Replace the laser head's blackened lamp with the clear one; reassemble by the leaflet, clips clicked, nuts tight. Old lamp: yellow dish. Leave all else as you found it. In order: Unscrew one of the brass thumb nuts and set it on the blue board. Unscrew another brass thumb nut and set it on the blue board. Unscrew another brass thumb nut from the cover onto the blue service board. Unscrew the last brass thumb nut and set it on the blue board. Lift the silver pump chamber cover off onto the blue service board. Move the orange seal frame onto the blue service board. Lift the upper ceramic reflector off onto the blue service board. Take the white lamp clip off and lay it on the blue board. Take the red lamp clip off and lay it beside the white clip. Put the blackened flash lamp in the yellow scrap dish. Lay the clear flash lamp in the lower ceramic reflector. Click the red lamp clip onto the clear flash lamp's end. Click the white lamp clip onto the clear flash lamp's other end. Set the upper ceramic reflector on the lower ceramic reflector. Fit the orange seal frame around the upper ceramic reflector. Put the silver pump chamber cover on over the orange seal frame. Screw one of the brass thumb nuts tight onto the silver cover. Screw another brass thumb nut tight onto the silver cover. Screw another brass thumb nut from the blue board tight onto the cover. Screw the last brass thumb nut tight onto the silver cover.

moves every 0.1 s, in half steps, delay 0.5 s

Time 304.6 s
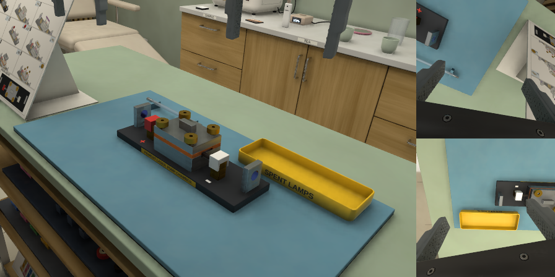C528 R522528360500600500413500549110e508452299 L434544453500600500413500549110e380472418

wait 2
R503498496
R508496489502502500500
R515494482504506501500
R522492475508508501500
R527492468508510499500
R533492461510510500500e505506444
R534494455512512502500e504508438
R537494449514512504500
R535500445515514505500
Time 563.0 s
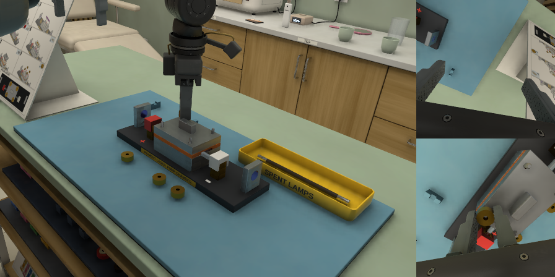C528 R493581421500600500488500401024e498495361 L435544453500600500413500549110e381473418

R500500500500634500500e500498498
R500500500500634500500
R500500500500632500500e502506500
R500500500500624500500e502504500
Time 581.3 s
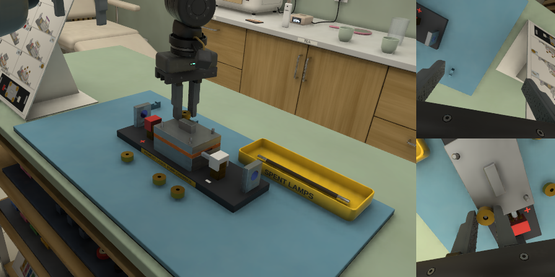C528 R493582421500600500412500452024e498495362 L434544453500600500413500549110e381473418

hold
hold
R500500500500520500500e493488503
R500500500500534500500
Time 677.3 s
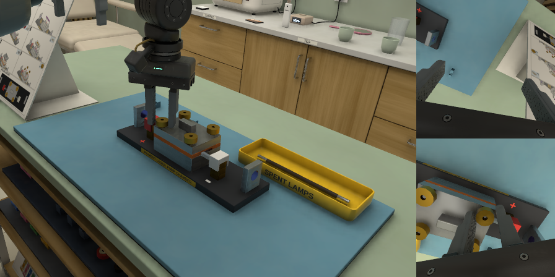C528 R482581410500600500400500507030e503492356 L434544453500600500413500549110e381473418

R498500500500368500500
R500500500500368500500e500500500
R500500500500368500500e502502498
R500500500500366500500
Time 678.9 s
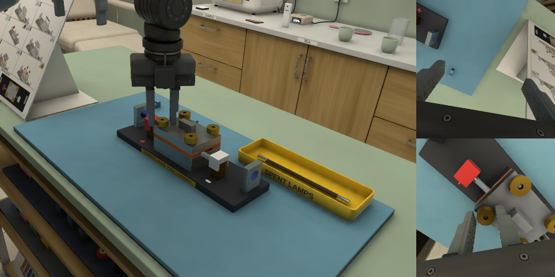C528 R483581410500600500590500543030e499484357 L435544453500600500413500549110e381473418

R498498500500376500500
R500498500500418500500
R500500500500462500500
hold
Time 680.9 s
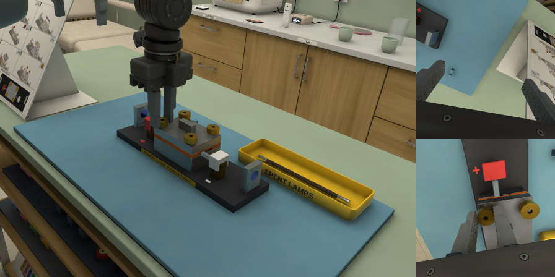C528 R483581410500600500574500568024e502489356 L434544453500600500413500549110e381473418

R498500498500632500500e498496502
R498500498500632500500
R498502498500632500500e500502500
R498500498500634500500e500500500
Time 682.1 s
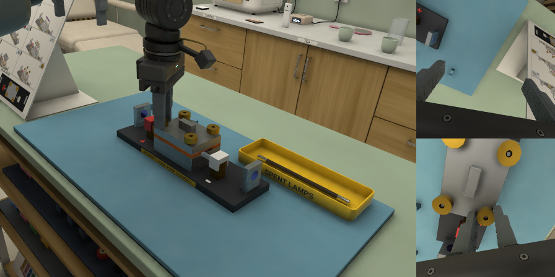C528 R483581410500600500466500406024e503492356 L435544453500600500413500549110e381473418

R498500502502634500500
R500500502502624500500e506514499
R500500502500582500500
R500500502500536500500
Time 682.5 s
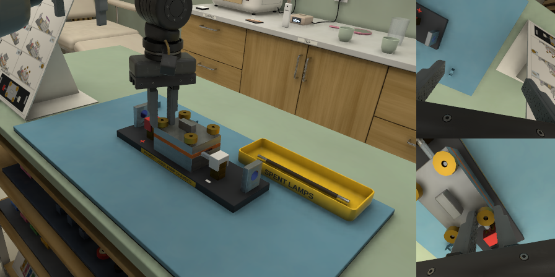C528 R483581410500600500406500467024e503492356 L435544453500600500413500549110e381473418

hold
hold
hold
R500500502500498500510
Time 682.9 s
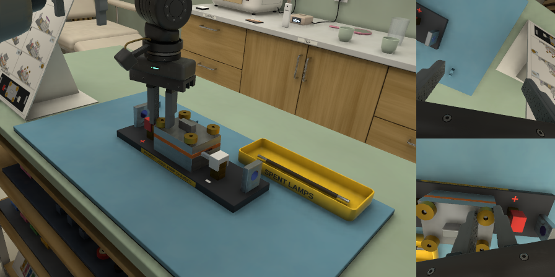C528 R483581410500600500416500554024e503494356 L434544453500600500413500549110e381473418

R500500502500488500506
R500500502502448500500
R500500500500404500500e494480499
R500500498500376500500
R500500498500368500500e488472502
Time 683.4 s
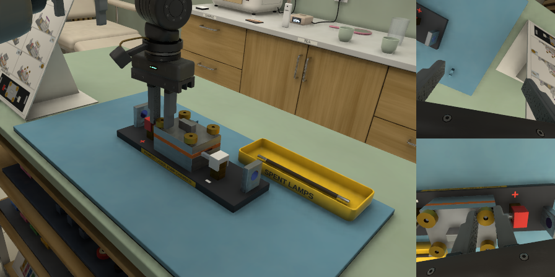C528 R483581410500600500417500556024e503494356 L434544453500600500413500549110e381473418

R500500500500366500500
R500500500500366500500
R500498500500366500500e483472503
R500500500500366500500
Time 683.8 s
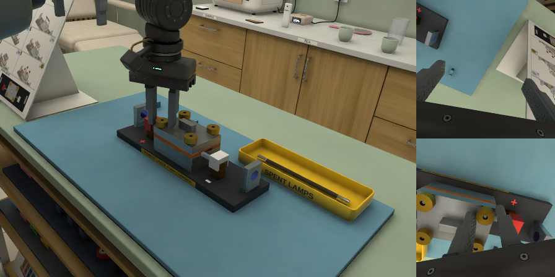C528 R483582410500600500402500518030e503493356 L435544453500600500413500549110e381473418

R500498500500368500500e492486501
R498500500500366500500e500500500
R500500500500366500500
R500500500500366500500e502502498
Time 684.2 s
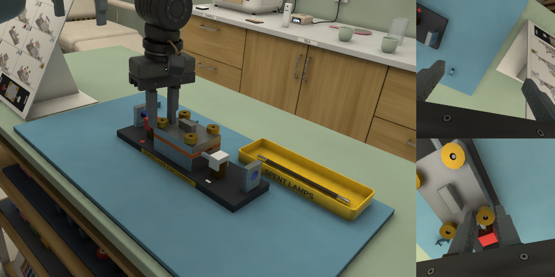C528 R483582410500600500432500427030e500486356 L435544453500600500413500549110e381473418

R500498500500366500500
R498500500500374500500e507506497
R500500500500416500500
hold
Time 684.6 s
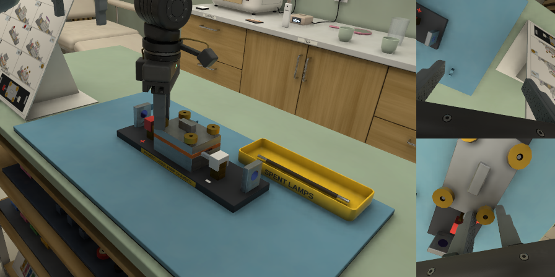C528 R483582410500600500514500401030e499485357 L434544453500600500413500549110e381473418

hold
R500498500500500500500
hold
hold
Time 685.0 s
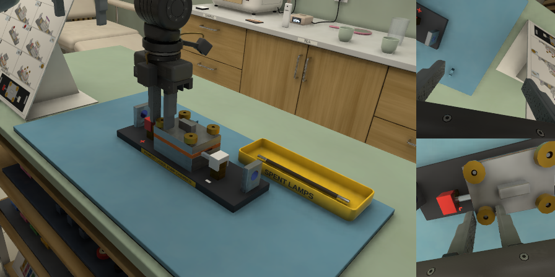C528 R483582410500600500580500440030e499485357 L434544453500600500413500549110e381473418

R500500500500502500488
R500500500500510500500
R500500500500544500500
R498500500500582500500
R498500500500606500500
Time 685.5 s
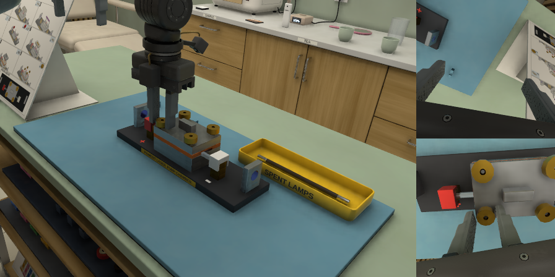C528 R483581410500600500582500443030e499485357 L434544453500600500413500549110e381473418

R498500500500614500500
R498500500500616500490
R498500500500616500500
R498500500500616500500e504508499
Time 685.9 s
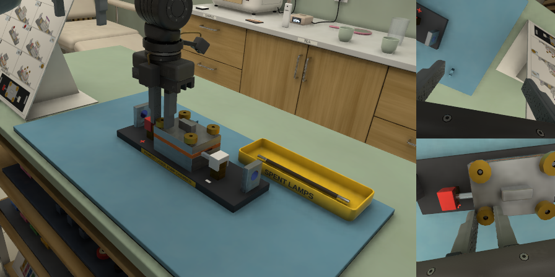C528 R483581410500600500576500435024e499486357 L434544453500600500413500549110e381473418

R498500500500616500500e500498498
R498500500500614500500e500498498
R498500500500616500500e500498498
R498500500500616500500
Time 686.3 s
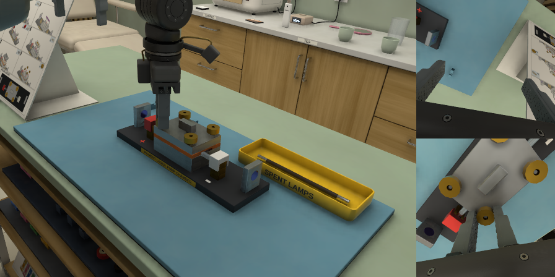C528 R483581410500600500512500401024e502491356 L435544453500600500413500549110e381473418

R498500500500616500500e500500500
R498500500500616500500e500500500
R498500500500610500500
R500500500500574500500
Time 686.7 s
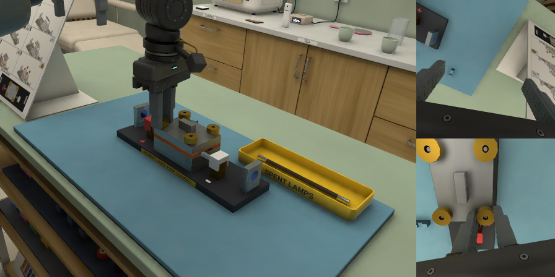C528 R483581410500600500440500420023e503492356 L435544453500600500413500549110e381473418

R500500500500536500500
hold
hold
hold
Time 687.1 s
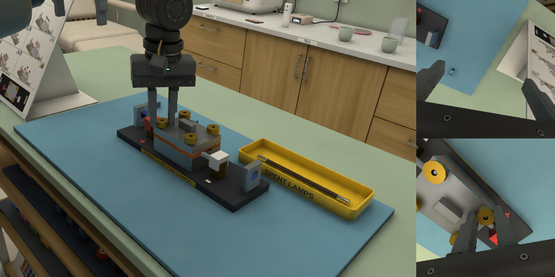C528 R483582410500600500401500485023e503492356 L435544453500600500413500549110e381473418

R498500500500502500511
hold
hold
hold
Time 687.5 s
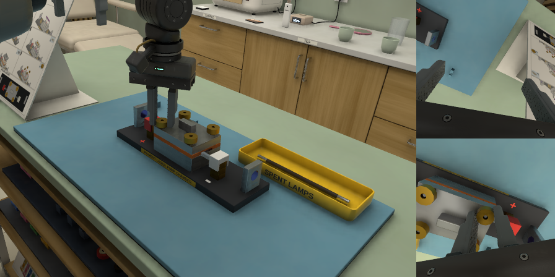C528 R483582410500600500401500517024e503493356 L434544453500600500413500549110e381473418

R500494500
R500486498e494480499
R500470500e491462494
R500456500e487454494
R500458500
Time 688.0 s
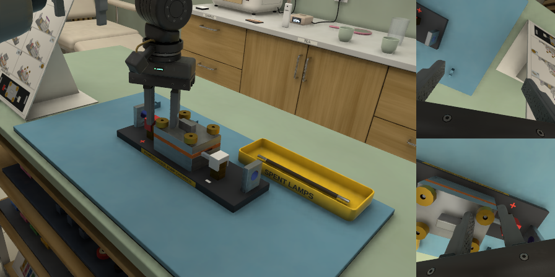C528 R483582410500600500402500517035e503493356 L435544453500600500413500549110e381473418

R500474500
hold
hold
hold
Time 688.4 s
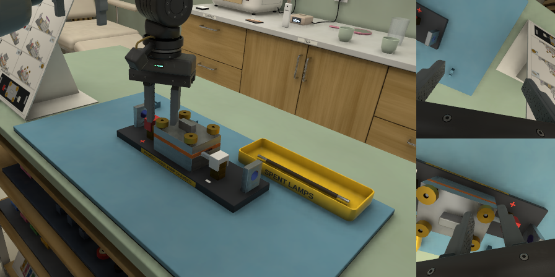C528 R483579410500600500402500518035e503490355 L435544453500600500413500549110e381473418

R496478497500500500540
R491452492500500500540
R482424483500500500540e485434477
R474410474500500500540e480422471
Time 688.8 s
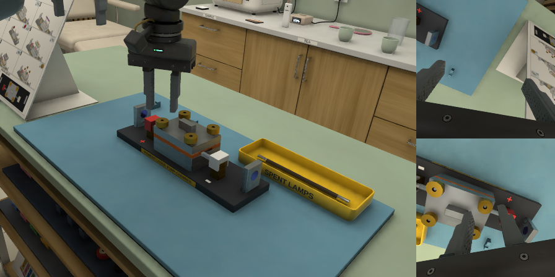C528 R483573410500600500402500518035e501485354 L434544453500600500413500549110e381473418

R462404461500500500540e482418463
R455410454500500500537e480422458
R457426455e482432461
R464444462
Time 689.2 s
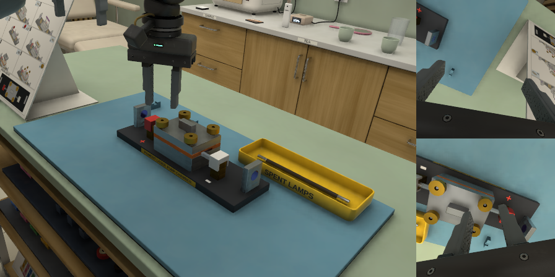C528 R482568410500600500402500518052e501480352 L435544453500600500413500549110e381473418

R476466476
R487482490
R496494497
R498498500
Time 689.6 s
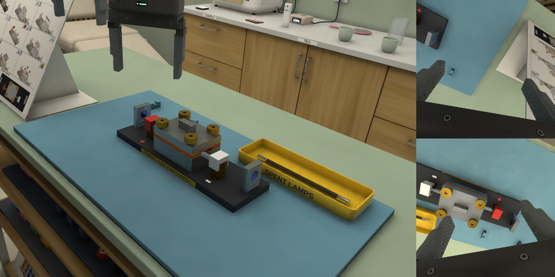C528 R476552403500600501402500518102e498468346 L434544453500600500413500549110e381473418

hold
hold
hold
hold
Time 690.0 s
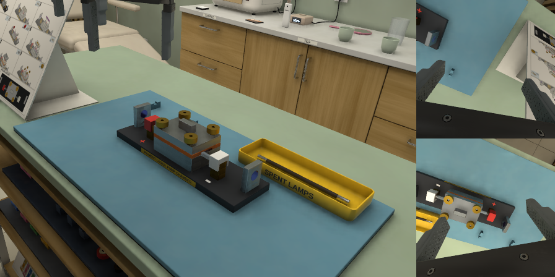C528 R471544398500600501402500518110e496461342 L434544453500600500413500549110e381473418

hold
hold
hold
hold
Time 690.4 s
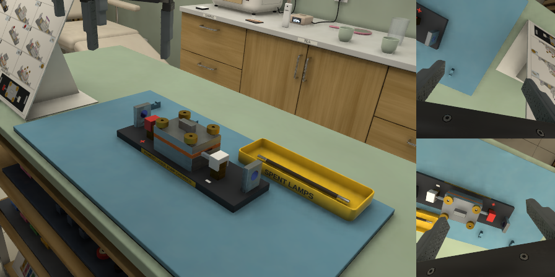C528 R470544398500600500402500518110e496461342 L434544453500600500413500549110e381473418

hold
hold
hold
hold
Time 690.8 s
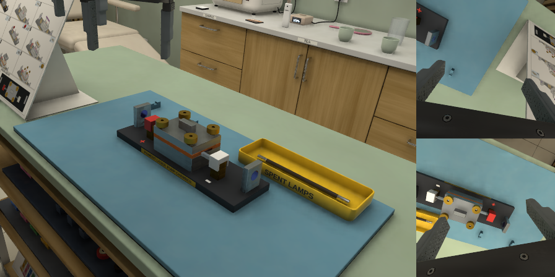C528 R470544398500600500402500518110e496461342 L434544453500600500413500549110e381473418

hold
hold
hold
hold
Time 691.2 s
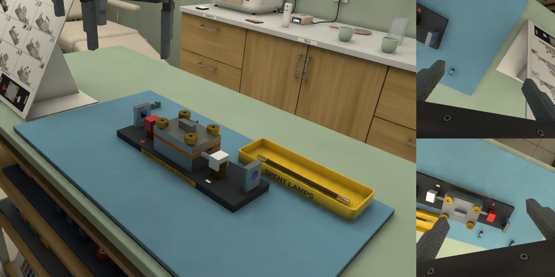C528 R470544398500600500402500518110e496461342 L434544453500600500413500549110e381473418

done
